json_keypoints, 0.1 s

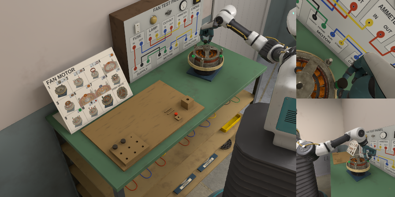R 507 -608 157, 0 0 -100, 98 -19 0, 9, tips 15 31 125, 15 68 125, 7 44 74, -10 40 66, -21 39 59. Base. Camera 94 905 1098, 36 -65 -67, -89 -45 -4
{"arm": {"points": [507.4, -608.2, 277.0, 492.4, -605.4, 157.1, 521.3, -611.0, 156.9], "thumb": [14.9, 31.2, 124.8], "index": [15.5, 67.7, 125.5], "middle": [6.5, 43.7, 74.2], "ring": [-9.6, 39.6, 65.6], "little": [-21.4, 39.1, 59.4]}, "base": [0.0, 0.0, 0.000]}

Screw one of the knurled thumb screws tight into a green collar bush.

{"arm": {"points": [507.7, -608.2, 277.1, 498.7, -602.5, 157.2, 515.6, -613.3, 157.1], "thumb": [17.9, 54.2, 114.8], "index": [19.5, 42.7, 116.5], "middle": [6.5, 43.7, 71.2], "ring": [-9.6, 39.6, 63.6], "little": [-20.4, 39.1, 56.4]}}
